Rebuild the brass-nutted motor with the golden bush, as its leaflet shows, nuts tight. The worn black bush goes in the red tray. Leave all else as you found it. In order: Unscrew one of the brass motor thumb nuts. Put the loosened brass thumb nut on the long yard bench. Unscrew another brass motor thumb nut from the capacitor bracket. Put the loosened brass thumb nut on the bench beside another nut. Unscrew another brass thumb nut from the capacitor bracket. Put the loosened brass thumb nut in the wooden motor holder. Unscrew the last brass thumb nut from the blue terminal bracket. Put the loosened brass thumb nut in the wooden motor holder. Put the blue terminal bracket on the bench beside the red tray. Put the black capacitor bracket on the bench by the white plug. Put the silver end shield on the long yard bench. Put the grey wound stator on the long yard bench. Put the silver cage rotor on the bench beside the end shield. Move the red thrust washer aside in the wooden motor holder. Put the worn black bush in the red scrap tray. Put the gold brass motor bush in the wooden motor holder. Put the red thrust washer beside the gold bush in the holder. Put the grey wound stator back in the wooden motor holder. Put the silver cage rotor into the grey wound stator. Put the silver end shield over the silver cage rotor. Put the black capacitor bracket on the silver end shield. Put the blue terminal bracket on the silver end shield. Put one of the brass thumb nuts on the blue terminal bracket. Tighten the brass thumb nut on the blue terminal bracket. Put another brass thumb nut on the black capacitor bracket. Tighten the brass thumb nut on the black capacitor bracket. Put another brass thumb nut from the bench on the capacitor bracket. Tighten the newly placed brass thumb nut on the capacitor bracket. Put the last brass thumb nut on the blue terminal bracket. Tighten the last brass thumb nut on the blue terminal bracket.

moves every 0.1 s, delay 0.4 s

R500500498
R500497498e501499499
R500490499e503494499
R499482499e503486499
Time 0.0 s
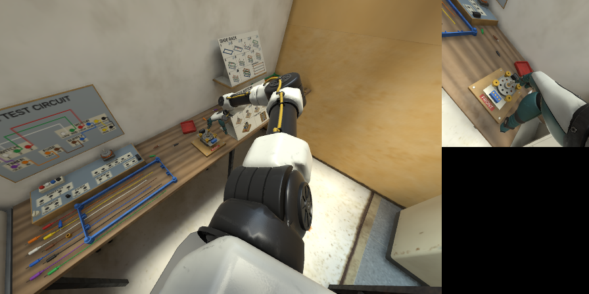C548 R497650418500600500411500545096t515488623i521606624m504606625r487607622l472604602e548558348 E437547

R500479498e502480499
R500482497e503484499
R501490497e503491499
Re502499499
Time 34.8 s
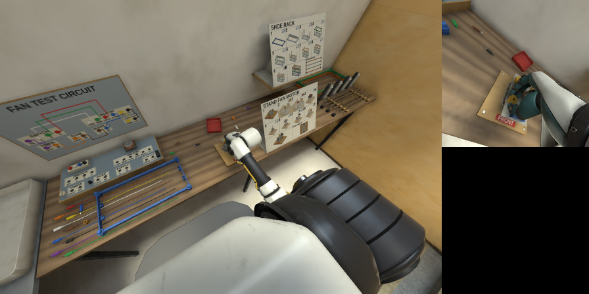C555 R516669362500600500444500583016t516531624i524562625m506562625r490540566l479539560e566632273 E471555

R499500500499443501500t500527488i497484494m500487494r500500497
R500500500499440501500t500522491i497488496m499490496r500500497l500500498
R499500500500440501500t499515495i498491498m499493498r500501497l500500498
R499499500499459501500t499510497i499494498m499495498l500500498
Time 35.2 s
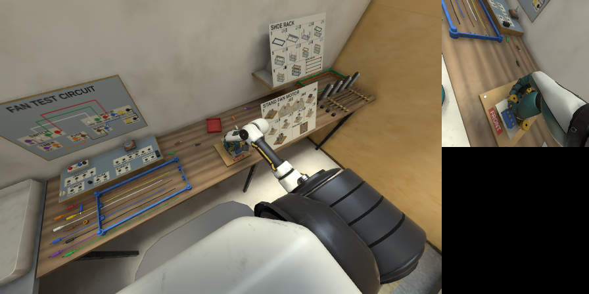C555 R516669362501600501405501532011t517535623i524561625m506560624r491540562l479539557e572626285 E471555

R499500499499482500500t498506498i499495498m500496498l500501498
Rt498504499i499497499m500498499r499501499
Rt498502499l500501499
Rt499505499i499496499m500497499r499502499l500501499
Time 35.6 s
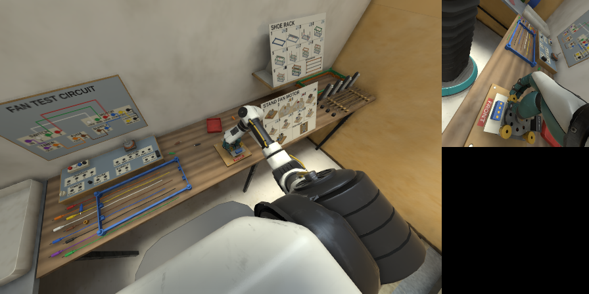C555 R516669363500600501411500455012t516534623i524561625m506561625r491540559l479540554e559622301 E471555

Rt499503499i500498499m500498499r500501500
R499499500500501500500t500501500i500500499m501500500r501499500l500499500
R500499500500515500500t500498500i500502500m500502500l500499501
R500499499501538499500t500497500i500503500m500503500
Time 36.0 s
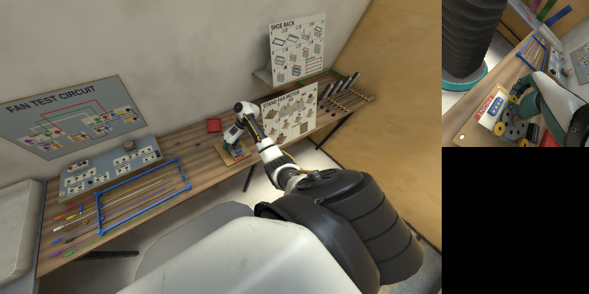C555 R516669362500600500419500441014t515532624i524561625m506562625r490542557l478541552e554622304 E471555

R500499498501554499500
R499499498500558500500t500499500
R499500498500557501500
R498501498501556501500
R498502498501557500500r500500501l501500501
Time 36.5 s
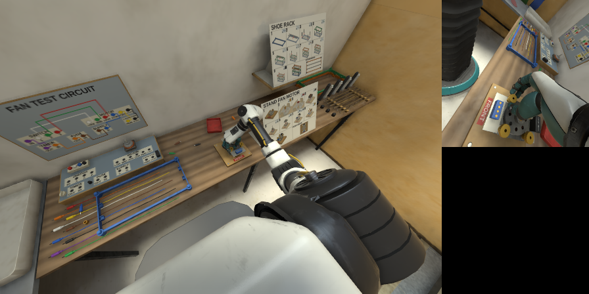C555 R517669363501600500405501470019t515530624i524565625m506564625r491541557l478540552e561622300 E471555

R498502499501556500500m500501500r500500502
R498503499501555500500t500499500i500501500r499499502l500500502
R499503499501543499500t500498500r499500504
R499501499501524499500r499500504l500499505
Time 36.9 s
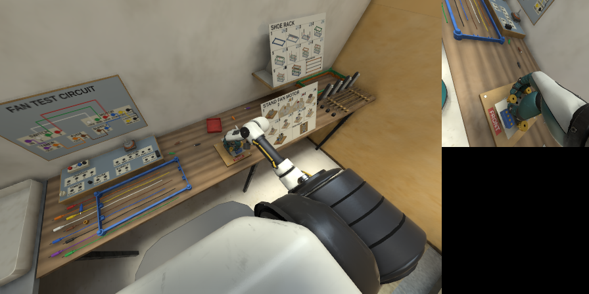C555 R516668362500600499411501546020t515530624i524565625m506565625r491541557l478540552e573626284 E471555

Rr500500503
Rr500500502l501499504
Rr500500502
Rr500500502
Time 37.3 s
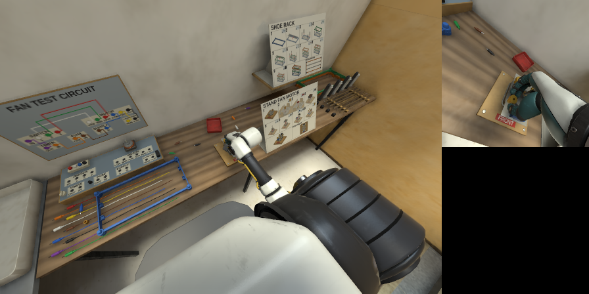C555 R516669362499600500457500590022t515528624i524566625m506566625r490540560l478540554e561634270 E471555

Rr500500502l500500501
Rt500503500i499496500m500496500r500500502
R499501500500499500500t500503500
R499501500500488500500t500503500i500496500
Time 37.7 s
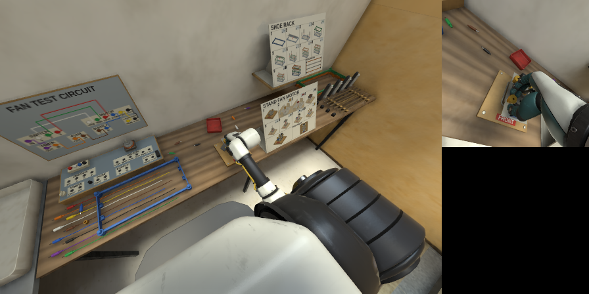C555 R516669362500600500460500592023t515528624i524566625m506566625r490540564l479539559e558635268 E471555

R500501500500469500500t500500501i500500501m500501500
R500501500500453500500t501516495i499492498m500493497r500500499l500500499
R500501500500446500500t504533485i497484493m499484492r500500497l501500497
R499501500499444500500t505537481i497480491m499481490
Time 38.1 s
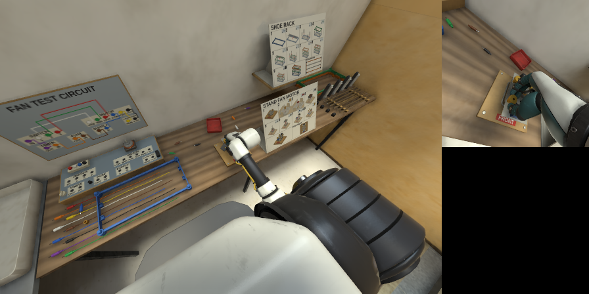C555 R516669362500600500455500589017t515530624i524563625m506562625r490540566l479539560e560634269 E471555

R499500500499443501500t503531485i497484493m500485493r500500497l501501497
R499499501499443501500t502529486i497483494r500500497l501500497
R499499500499442501500t502526488i498485495m500487495l501500498
R499500500500439501500t501522491i498487496m499489496r500500497l500500498
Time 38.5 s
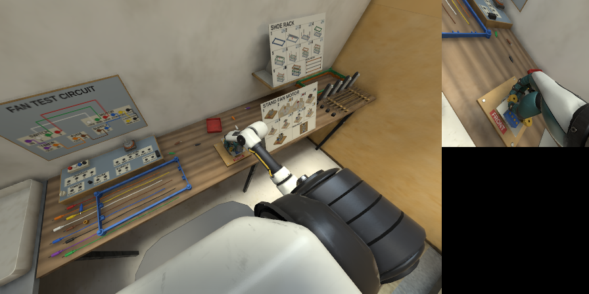C555 R516669362501600500413501549011t516534623i523561625m505560624r490540564l479539558e571629278 E471555

R499499499500449501500t500516494i499490497m500491497r500501497l500500498
R499499499499472501500t499510497i498493498m501494498l500500498
R499500499t498507498i499495498m501496498r500501498l500501498
R500500499500499499500t498503499i499498499m500498499
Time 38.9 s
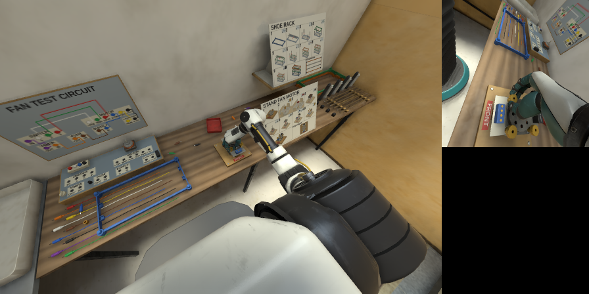C555 R516669362501600500404501473011t516535623i524562625m505560624r490540561l479539555e566623295 E471555

R500500499t498501500i500499500m501500500r499502499
Rt499503499m500498499r499501501l500501501
Rt500507498i499496499m500496499r500501501l500501500
Rr500501500
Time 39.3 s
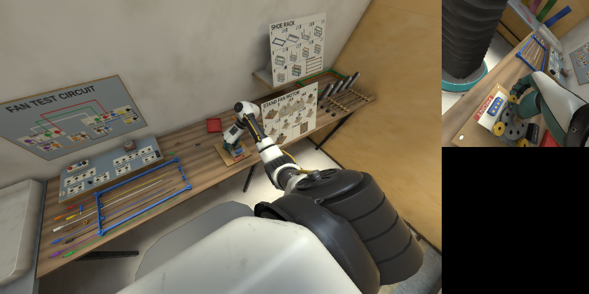C555 R516669362499600500419499441014t515533624i524562625m506561625r490541557l479540552e554621304 E471555

Rr500501498l500501499
R501501499
Rm500496498l500500499
hold
Rt501508498i499496499m500495498
Rt501510497i499494498m500494498
R500500499t501509497i499495498m500495498
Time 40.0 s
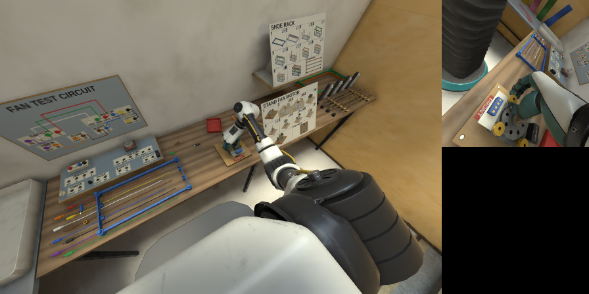C555 R516669362500600500419500441014t515533624i524562625m506561625r490543556l478542551e554622304 E471555

Rt500503499i500498499m500498499
R500499499500505500500t500498500i500501500m500501500
R501499499501526500500t500496500i500503500m500503500
R501499499501548499500i500503500m500503500
R500499498500558500500t500499500
R499499498500558501500
R498500498501557501500
